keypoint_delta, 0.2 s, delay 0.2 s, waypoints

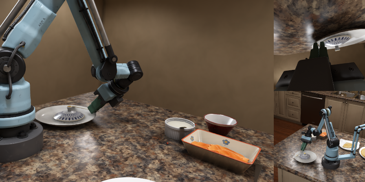R -131 270 813, -61 72 34, -50 -1 -87, 6. Camera 309, 2 24 97, 100 -8 0

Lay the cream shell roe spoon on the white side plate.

R500500500507500514492500486
